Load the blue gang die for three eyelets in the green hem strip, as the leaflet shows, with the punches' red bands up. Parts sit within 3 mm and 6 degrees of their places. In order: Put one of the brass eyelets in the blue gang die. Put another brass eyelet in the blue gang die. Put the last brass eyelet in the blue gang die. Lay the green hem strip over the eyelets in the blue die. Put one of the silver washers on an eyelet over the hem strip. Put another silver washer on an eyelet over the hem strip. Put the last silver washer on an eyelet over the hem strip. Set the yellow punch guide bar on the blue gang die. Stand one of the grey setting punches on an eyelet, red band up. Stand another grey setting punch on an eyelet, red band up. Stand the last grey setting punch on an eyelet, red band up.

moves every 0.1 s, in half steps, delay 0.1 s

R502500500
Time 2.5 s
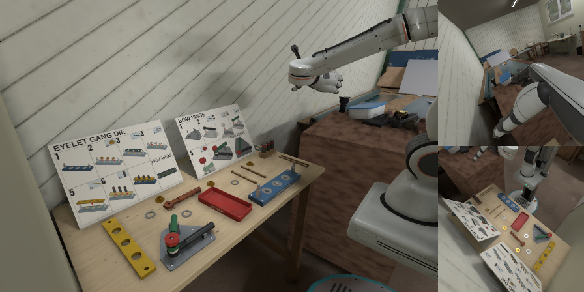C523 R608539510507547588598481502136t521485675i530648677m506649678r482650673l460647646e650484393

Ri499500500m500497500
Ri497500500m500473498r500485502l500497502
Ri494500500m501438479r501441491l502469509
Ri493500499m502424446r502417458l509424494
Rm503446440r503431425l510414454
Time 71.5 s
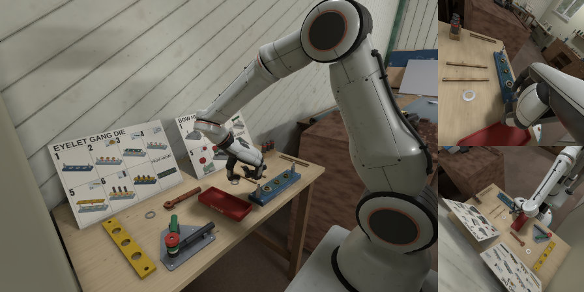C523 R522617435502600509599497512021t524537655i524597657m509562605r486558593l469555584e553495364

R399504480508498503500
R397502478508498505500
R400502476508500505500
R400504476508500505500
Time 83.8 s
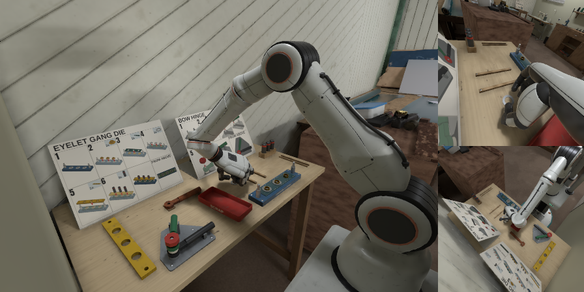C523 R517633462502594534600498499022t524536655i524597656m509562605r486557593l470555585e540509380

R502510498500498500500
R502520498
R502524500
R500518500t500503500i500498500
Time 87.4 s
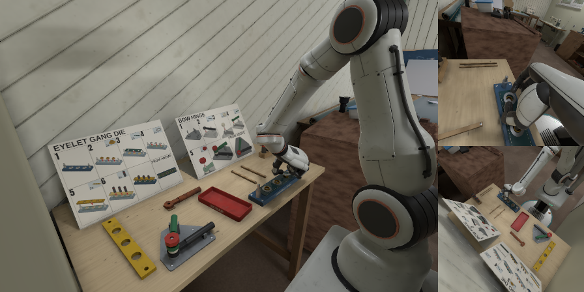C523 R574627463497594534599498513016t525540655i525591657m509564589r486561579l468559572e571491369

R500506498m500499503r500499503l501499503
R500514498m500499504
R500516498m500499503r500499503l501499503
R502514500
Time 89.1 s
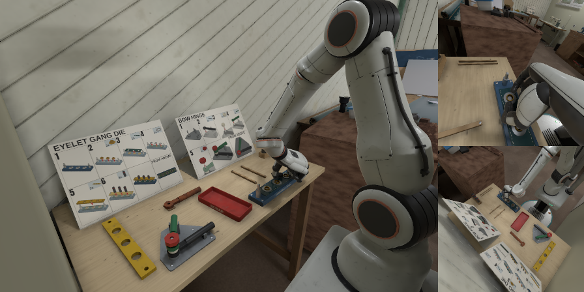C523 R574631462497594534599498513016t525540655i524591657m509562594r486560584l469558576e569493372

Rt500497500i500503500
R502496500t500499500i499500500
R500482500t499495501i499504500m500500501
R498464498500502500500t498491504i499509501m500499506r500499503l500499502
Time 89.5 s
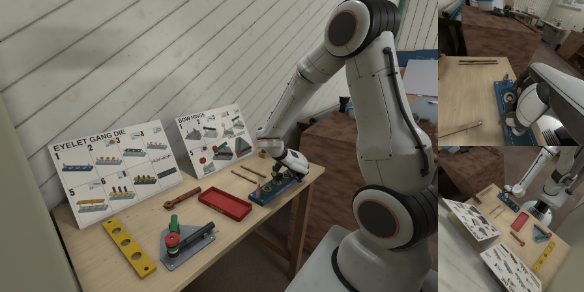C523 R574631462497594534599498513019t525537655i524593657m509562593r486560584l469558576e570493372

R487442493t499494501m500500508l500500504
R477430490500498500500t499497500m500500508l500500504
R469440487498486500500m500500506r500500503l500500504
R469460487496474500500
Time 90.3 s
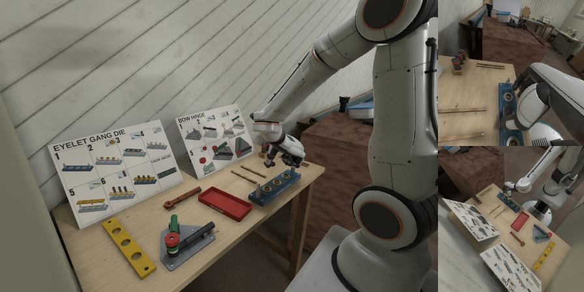C523 R563613459492595530594497535030t523530656i523602658m509561605r486559590l469557583e576486354

R449490482496464500500r500499502
R445494480496464500500l501499501
R443496479496464500500r500499501
R443498479494464500500
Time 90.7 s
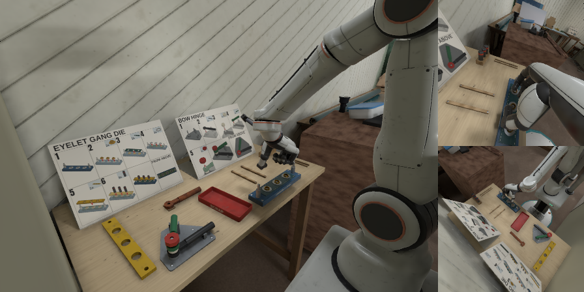C523 R552611454485596523580498560030t523530656i523602658m509562605r486558593l469556584e578485348

R443500479494462500500
R443500479496464500500
R443500479496464500500
R443498479494464500500
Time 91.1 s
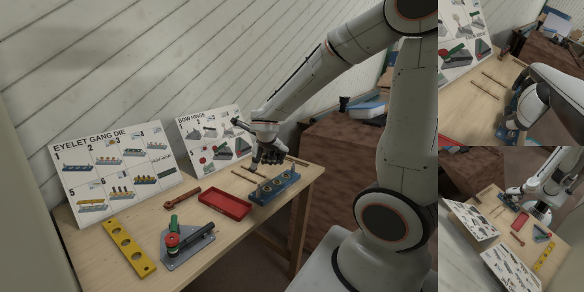C523 R539611449482597515561499579030t523530656i523602658m509562605r486557594l470556585e579484345

R444498477494462500500
R446498478494462500500
R446500478494462500500
R446500478496464502500
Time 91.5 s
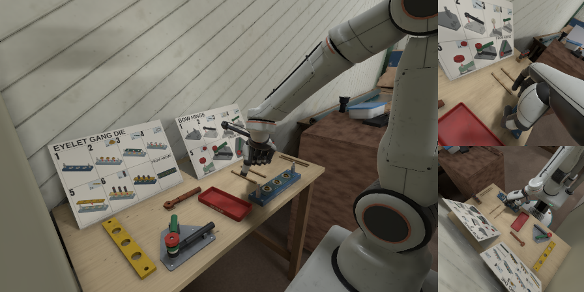C523 R526612444481598506537502593030t523530656i523602658m509562605r486557594l470556585e580484344

R446500478496464502500
R446498478494462500500
R446498478494462500500
R446500476494464500500
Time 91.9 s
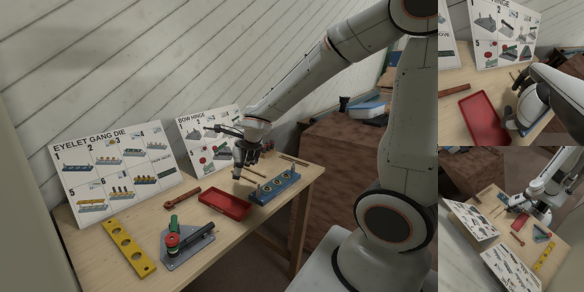C523 R514612439482598497510505599030t523530656i523602658m509562605r486557594l470556585e579484344

R448500476494464502500
R446500476494464502500
R448500476494464500500
R448500474494464500500
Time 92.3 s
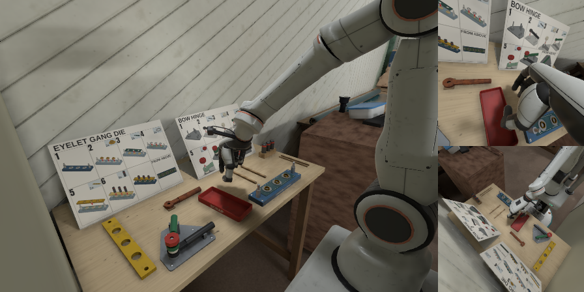C523 R502612433485598488482509598030t523530656i523602658m509562605r486557594l470556585e577485346

R448500474494462502500
R448500474496464502500
R444498469500464502500
R445498465502464504500
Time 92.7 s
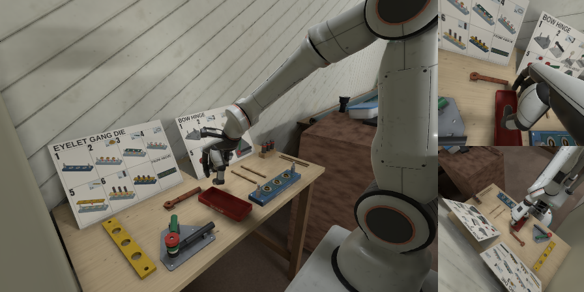C523 R491612427491598482456513589030t523530656i523602658m509562605r486557594l470556585e573486349

R443498465502464506500
R443500463502464504500
R445500462504464504500
R445498462504464506500
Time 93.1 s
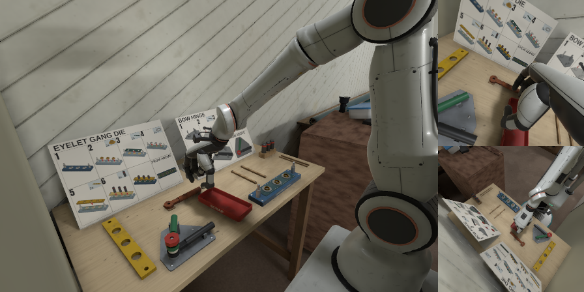C523 R479612420495598482433510574030t523530656i523602658m509562605r486557594l470556585e569487352

R447498462502466506500
R445498462502464504500
R447500460502464504500
R451498462502466506500
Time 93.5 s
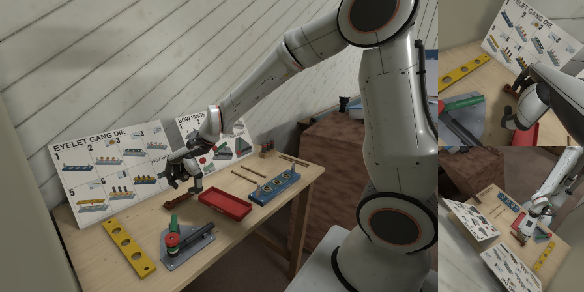C523 R467613412498599484415507553030t523530656i523602658m509562605r486557594l470556585e564488354

R470498478502480504500
hold
R500498498498500504500
hold
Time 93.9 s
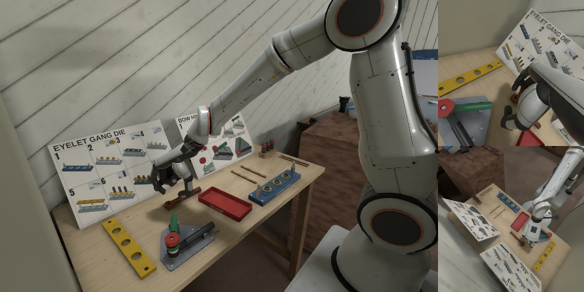C523 R460613406500599486408505538030t523530656i523602658m509562605r486557594l470556585e561489355

R502498500
R498496498500498500500
R481498482502486500500
R461498467502472502500
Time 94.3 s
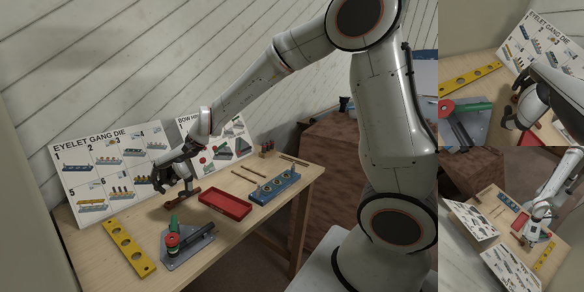C523 R460613406499599486407504538030t523530656i523602658m509562605r486557594l470556585e561489356

R453500460504464502500
R451500458504462502500
R451498456504464504500
R451498454504464504500
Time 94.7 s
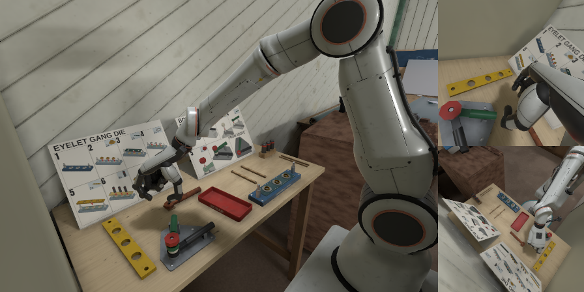C523 R450613398501599488401503514030t523530656i523602658m509562605r486557594l470556585e555492358

R450502454504464504500
R450508454502464504500
R455512458502464504500
R461516463504464504500
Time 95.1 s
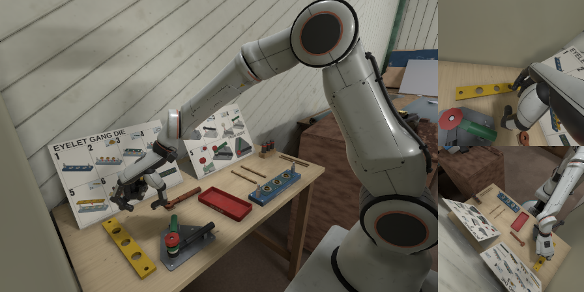C523 R439614389502600492401501486030t523530656i523602658m509562605r486557594l470556585e546496359

R468520467504464504500
R472526472502464504500
R478532478502464504500
R481538480504464504500
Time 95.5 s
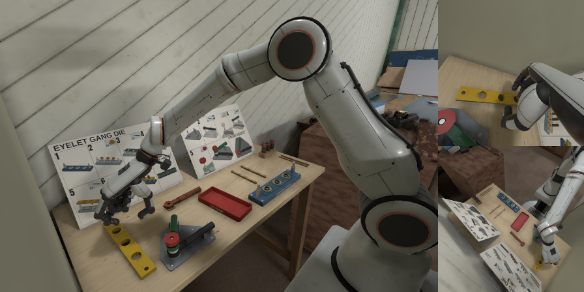C523 R431619382502600496408500460030t523530656i523602658m509562605r486557594l470556585e537502362

R487540485504464504500
R493542489504466504500
R496538496502472502500
R500528498500480502500
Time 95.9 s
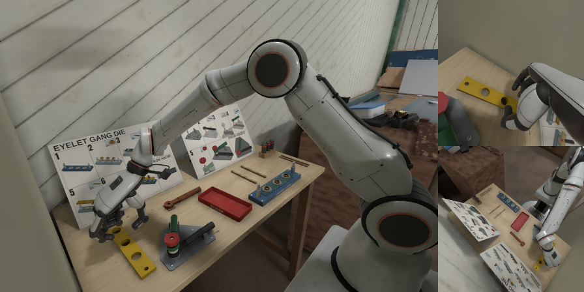C523 R427628379500600500423500436030t523530656i523602658m509562605r486557594l470556585e529510365

R502514500500490502500
hold
hold
hold
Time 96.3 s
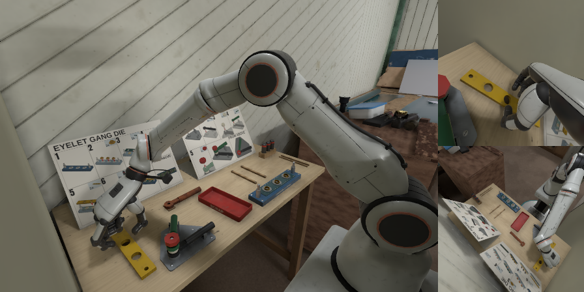C523 R427632379499600500429500429030t523530656i523602658m509562605r486557594l470556585e526513366

hold
hold
R504496500
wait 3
R502506500
R502516500500498500500
R502520500
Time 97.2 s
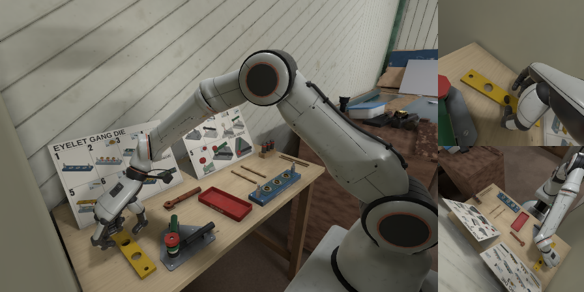C523 R427632379499600500429499430030t523530656i523602658m509562605r486557594l470556585e526513366

R502520500
R504518500
R504514500t500503498i500497498
R502508500500502500500t501506498i501495498
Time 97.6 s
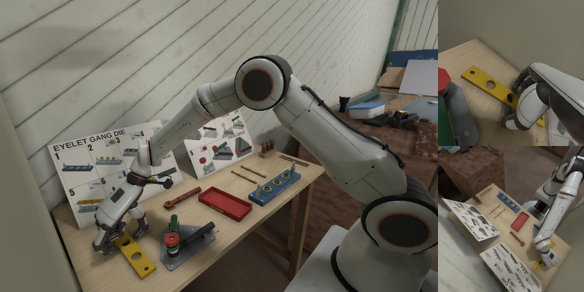C523 R427637379500600500430500429030t523530656i523602658m509562605r486557594l470556585e524516367

R502502500t501505499
R502500500500502500500i501495500
Rt500497501i500496501
Rt500505499i500497500m500500499r500500499l500500499
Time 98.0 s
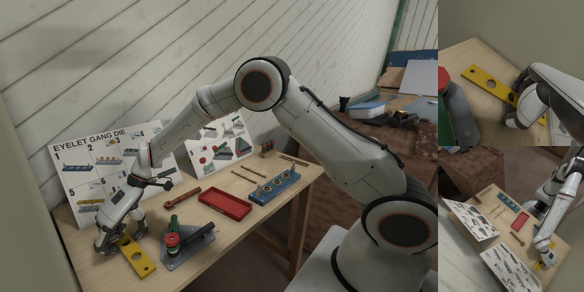C523 R427638379500600499429500430024t523535655i524597656m509562605r486557594l470556585e524516367

R504500500t501510497i501494497m500500496r500500496l500500496
Rt501514496i501491496m500500495l501500496
Rm500500495r500500496l501501496
Rt501512497i501490497m500500495r500500496l501501496
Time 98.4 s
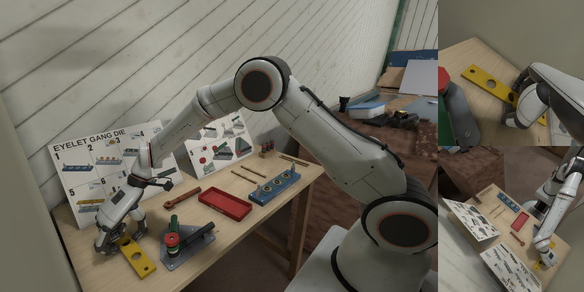C523 R427638379500600499429499430021t523536654i524596656m509562601r486557590l470556581e524516367

Ri502490497m500500496r500500496
Rm500500496r500501496l500501497
Rm500500496r500501496l500501497
R502496498
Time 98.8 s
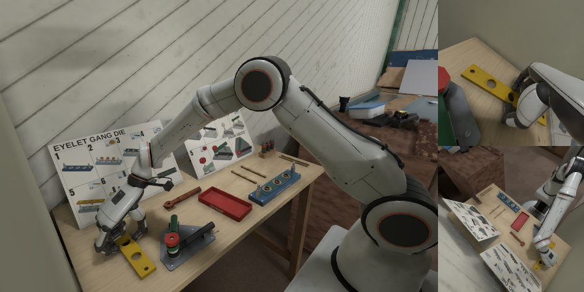C523 R427638379500600499429500430021t523537655i524596656m509562596r486557585l470557577e524516367

R502488498m500501496r499501497l500501497
R502476500
R502456500m500501497r499502498l500501498
R502436500
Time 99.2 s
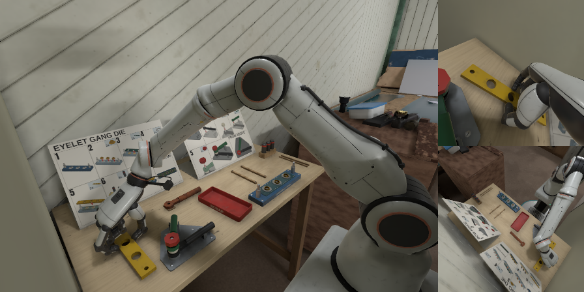C523 R427637379500600500429500430021t523537655i524596656m509563591r486558581l469558574e525515367

R502412500
R506400502m500501499r500502498
R517402511500504500500
R532418525500510500500
